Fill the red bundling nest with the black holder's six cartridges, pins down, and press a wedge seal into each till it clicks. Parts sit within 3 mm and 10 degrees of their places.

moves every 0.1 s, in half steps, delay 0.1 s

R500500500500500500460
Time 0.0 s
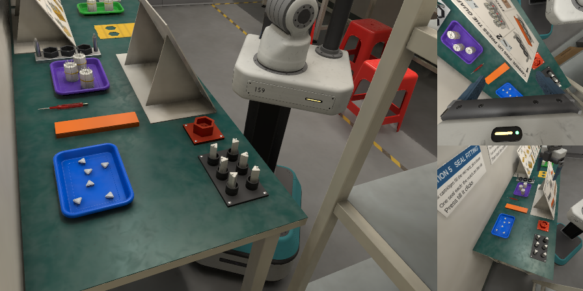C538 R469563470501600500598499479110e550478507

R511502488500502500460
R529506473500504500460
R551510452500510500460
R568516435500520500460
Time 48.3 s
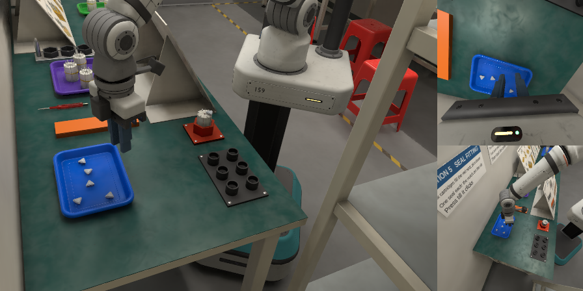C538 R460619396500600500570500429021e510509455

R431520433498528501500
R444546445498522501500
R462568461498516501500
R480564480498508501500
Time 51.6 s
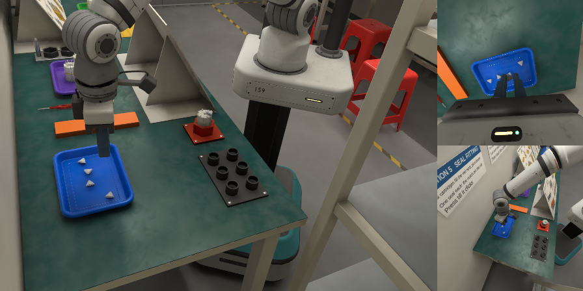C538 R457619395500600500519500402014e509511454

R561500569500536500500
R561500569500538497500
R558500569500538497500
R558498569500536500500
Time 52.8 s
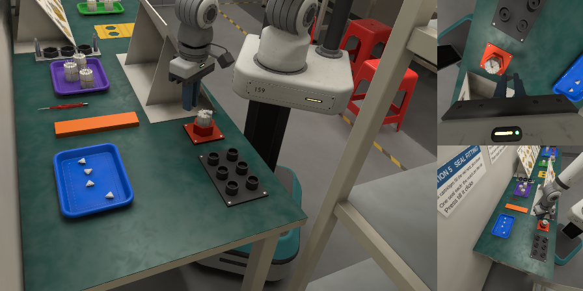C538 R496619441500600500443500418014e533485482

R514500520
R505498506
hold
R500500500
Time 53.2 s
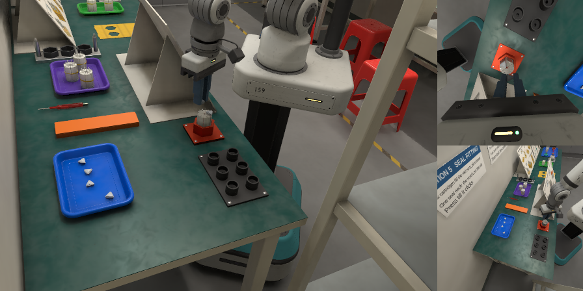C538 R501619446499600500440499420014e536483486

R500504500
R499516498
R502530499
R502530499500498500500
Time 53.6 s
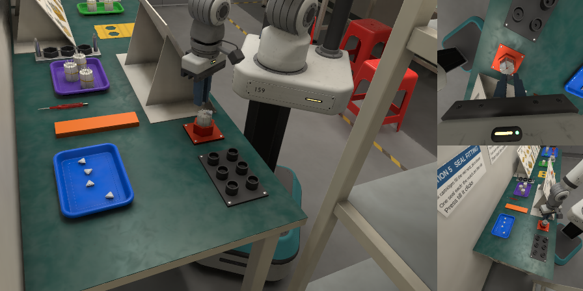C538 R501620446500600500441500420014e535484484

R500522500
R500512500
hold
hold
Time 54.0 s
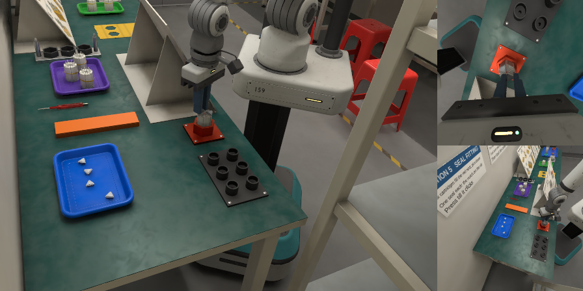C538 R501625446500600500441500419014e531486481

hold
R500498500500500500507
hold
R500500500
hold
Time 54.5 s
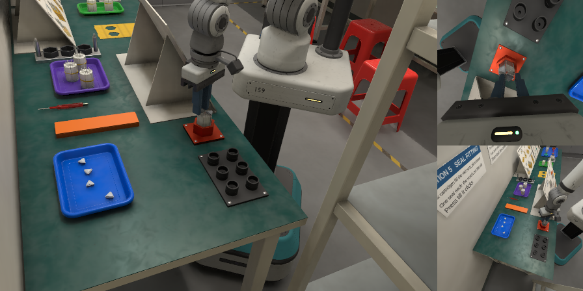C538 R501625446500600500441500419021e531486481

R500498500
R500492500
R493490495
R486494486
R484502484
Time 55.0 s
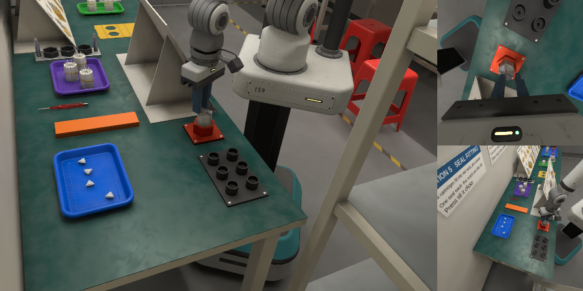C538 R501624446500600500441500419021e532485481

R492506491
R499510498
R501514502
R501516502
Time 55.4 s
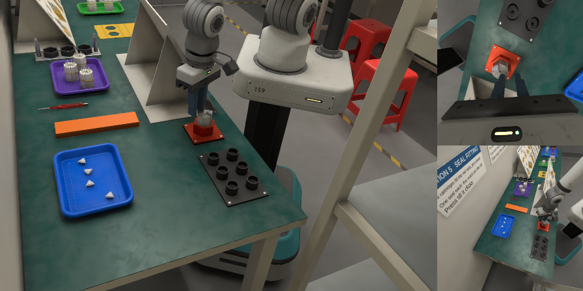C538 R498625443500600500441500419021e530486479

R500522500
R500524500
hold
hold
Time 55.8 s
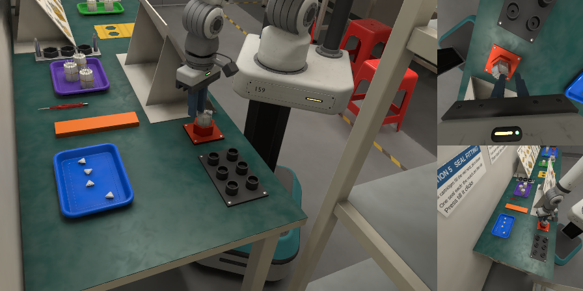C538 R498625443500600500441500419021e529487478

R500498500
R492476494
R466462469
R440466441
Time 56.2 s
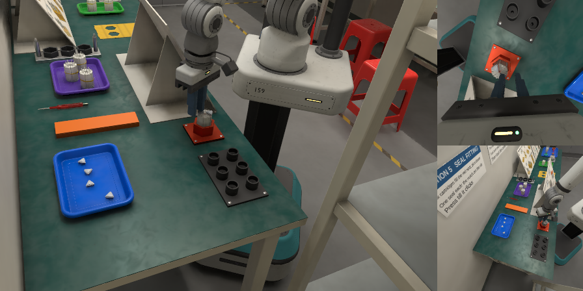C538 R498624443500600501441501419021e531486480

R424484425
R420494421
R422498422
R420500424
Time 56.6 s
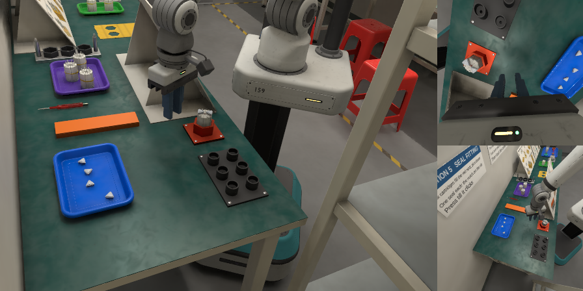C538 R483619428500600500441500419021e524491474

R420500424
R422500422
R422500422
R422502422500498500500
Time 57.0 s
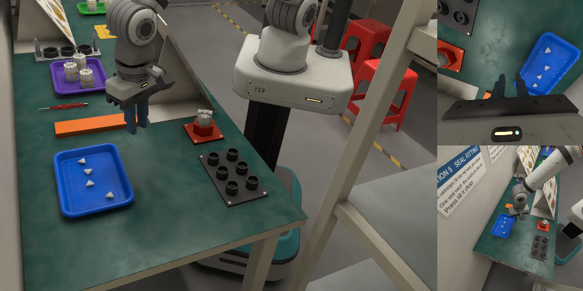C538 R468619413500600500441500419021e514501463

R424516425
R431536433
R451558455498500501500
R474572475
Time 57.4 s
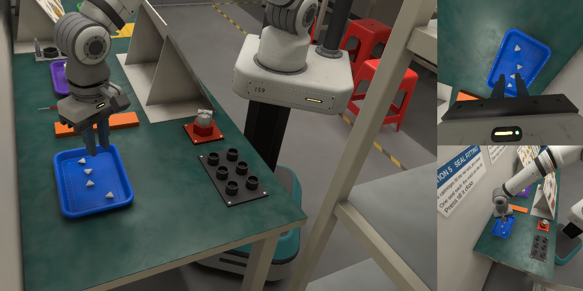C538 R451621397501600501442501418021e503516453

R491566489
R499554498
R501540502
R501530502
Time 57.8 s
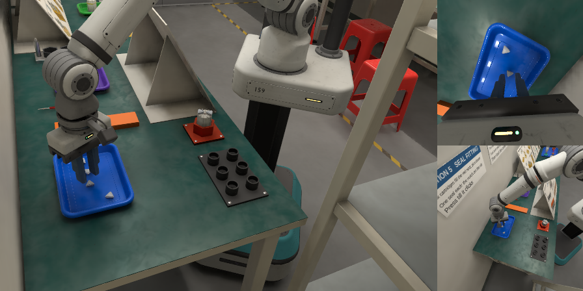C538 R446637391500600500442501418021e499526448

R500516500
R500506500
hold
hold
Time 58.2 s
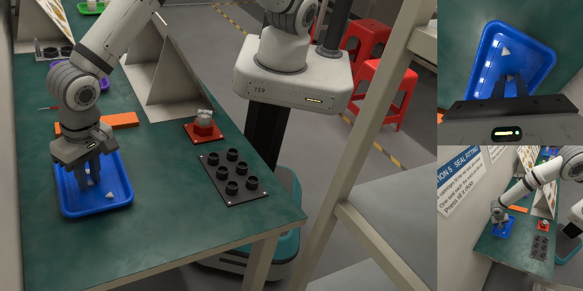C538 R446641391500600500442500418021e498528447

R500500500500500500491
hold
hold
hold
hold
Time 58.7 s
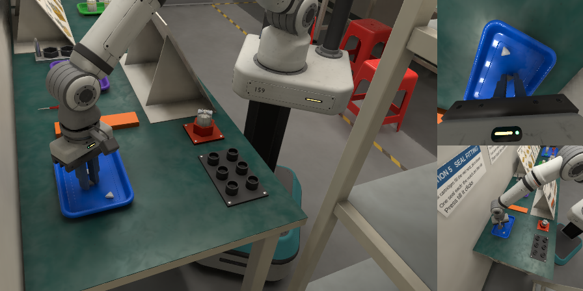C538 R446641391500600500442500418015e498529447

hold
R500488500500500500497
R501466502
R505440506
R513418512
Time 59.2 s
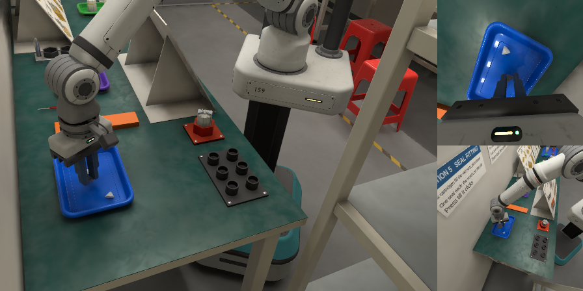C538 R446636392500600500442500418014e498527448

R526416525
R546430542
R562454558
R569478567
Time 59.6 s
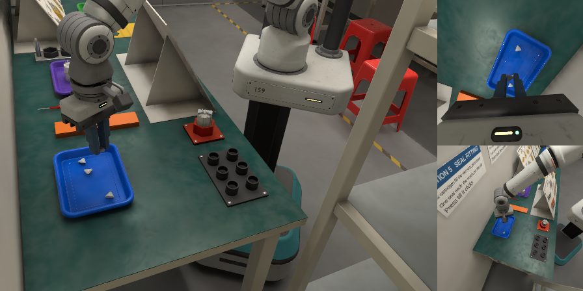C538 R453620399500600500442500418014e505513455

R574496569
R574500569
R575500570
R575500570500502500500
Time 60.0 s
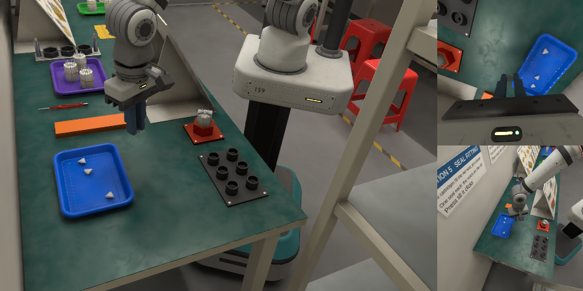C538 R467619412500600500442500418014e515500464

R574500569
R574498569
R575498570
R575500570
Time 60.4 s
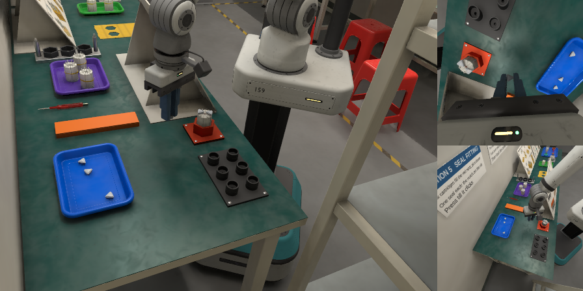C538 R485619429499600500441499419014e525490474

R574500569
R571500566
R560500556
R545500541
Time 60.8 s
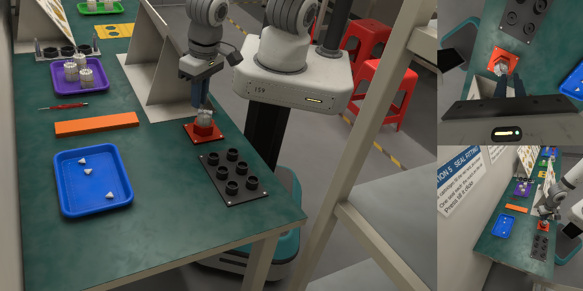C538 R501619444499600500441499419014e535484483

R525500523
R511500509
R501500502502502499500
hold
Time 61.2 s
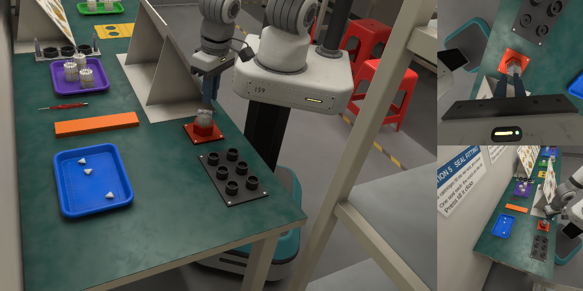C538 R506619448499600500441500419014e539482487

hold
R498516501
R498532501
R498532501
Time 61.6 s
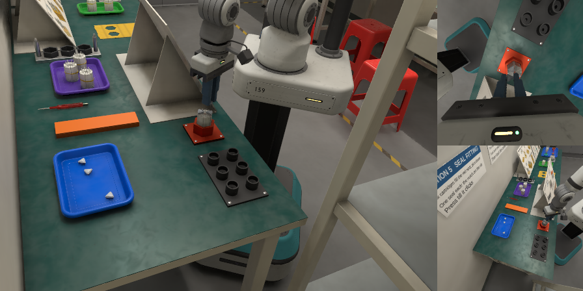C538 R506621448500600500441500420014e538483486

R500522500
R500512500
hold
hold
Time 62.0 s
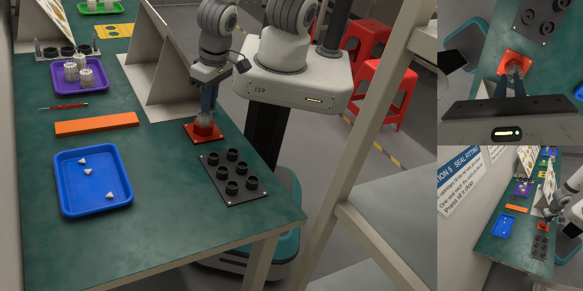C538 R505625448500600500441500420015e534485482

hold
R500500500500500500507
hold
hold
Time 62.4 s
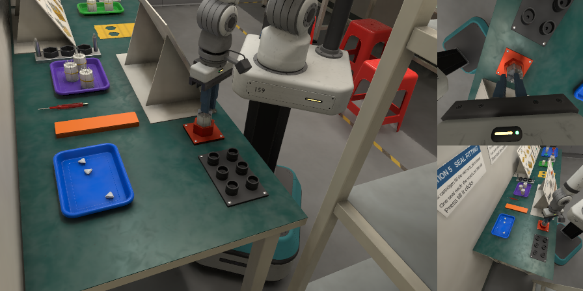C538 R505625448500600500441500420021e534485482

hold
hold
R501494502
R503490503
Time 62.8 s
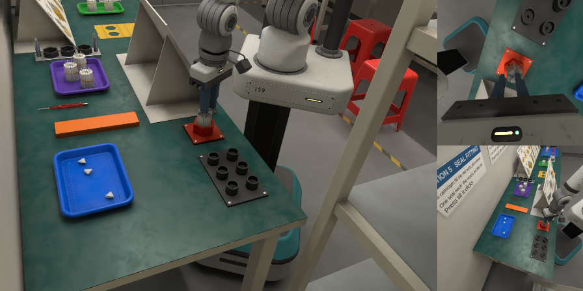C538 R505625448500600500441500420022e534485482

R509492514
R516498523
R513504518
R505508509
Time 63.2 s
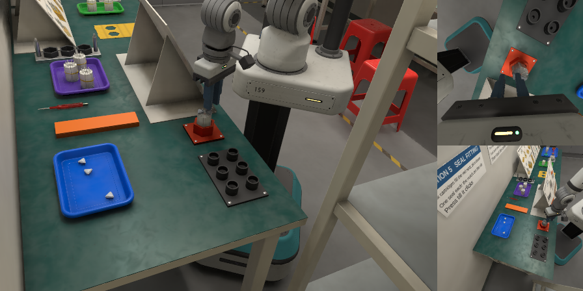C538 R507624451500600500441500420022e536483484

R500512500
R500514500
R501518502
R500524500
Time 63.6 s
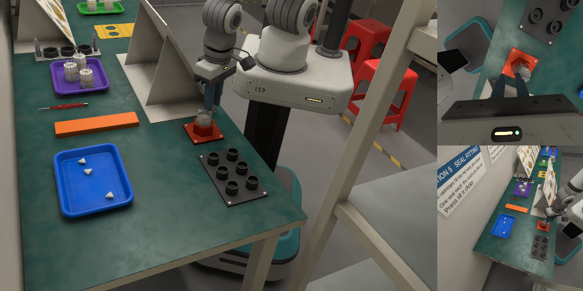C538 R508625452499600500441500420022e535484484

R500524500
hold
R501524502503500497500
hold
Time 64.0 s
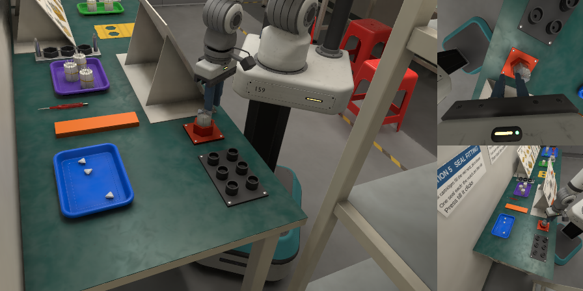C538 R508626452499600499441498419021e535484484

hold
R500498500
R495476491
R473464462502494499500
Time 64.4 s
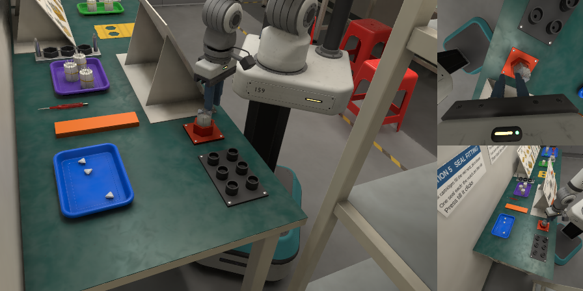C538 R508625452500600499441499419022e536484485

R452464436500488500500
R436482418502482499500
R434494412503478500500
R435500413500476500500
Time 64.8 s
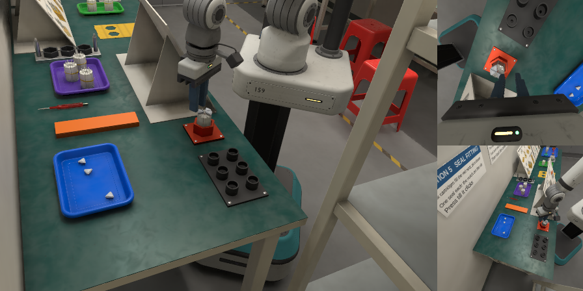C538 R497619437500600500450500414022e534485481

R435500413498474501500
R432500413498476501500
R434500412500476500500
R435500413500476500500
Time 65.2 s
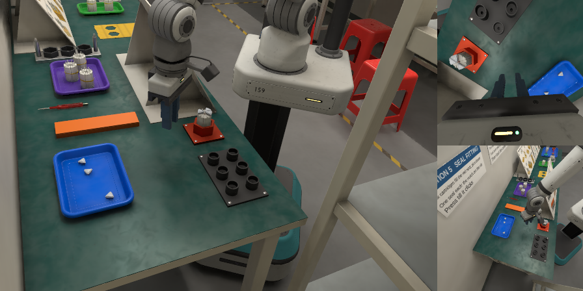C538 R483619418500600500466500406022e524492470

R435500413498476501500
R435500413498476501500
R435504413498476501500
R438518417498476501500
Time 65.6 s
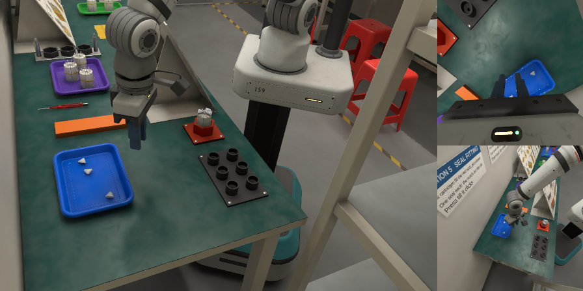C538 R468619399500600500484500401022e516503458

R443538425500476500500
R460558450500480500500
R481570474498486501500
R494564492
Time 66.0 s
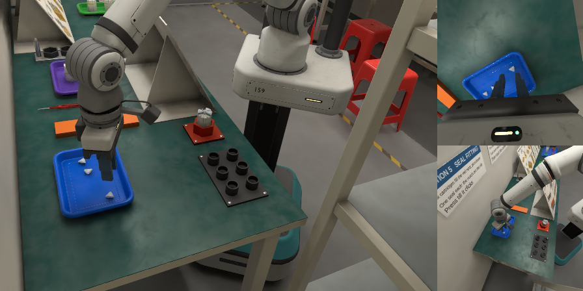C538 R458629385501600501500501400022e507518447

R499554498498498501500
R500542500
R500530500
hold
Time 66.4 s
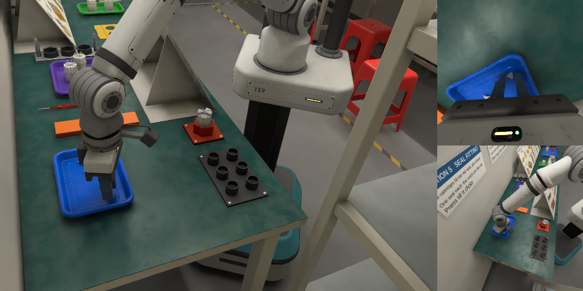C538 R458640384500600500503500400022e504525444

R498504501
hold
hold
R500500500500498500491
hold
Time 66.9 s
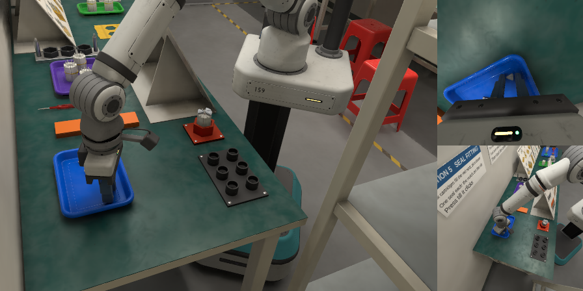C538 R458641385500600500502500400022e504526443

hold
hold
R501494502500500500496
R501474502
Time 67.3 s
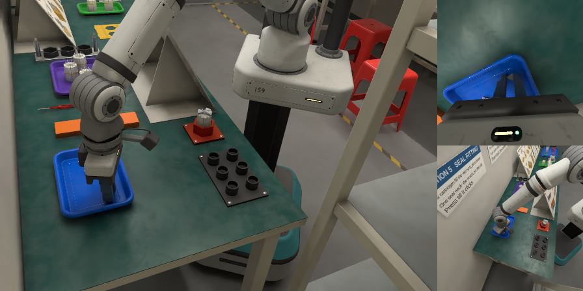C538 R458641385500600500503500400015e504526443

R501450502
R509426511500496500500
R519412523500492500500
R537422544502490499500
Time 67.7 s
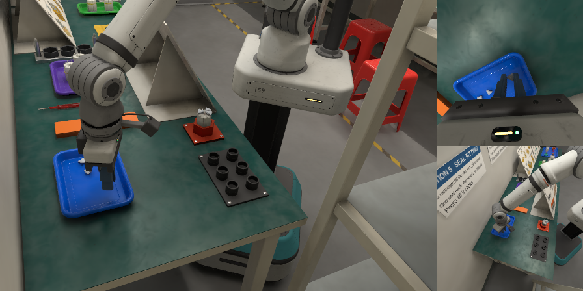C538 R458631385500600500504500400014e506520446

R551446564502486499500
R560474575500484500500
R565492581500484500500
R567498582502484499500
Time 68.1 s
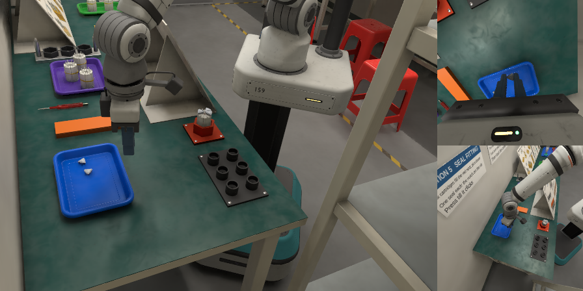C538 R468619398500600499514499401014e515504457

R567500582502484499500
R566500585502484499500
R566500585502484499500
R567500582502484499500
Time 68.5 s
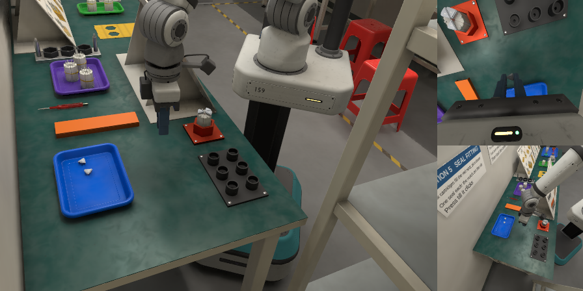C538 R483619416500600500526500404014e524494468

R565500581500484500500
R564498579500486500500
R562498576502490499500
R547500559
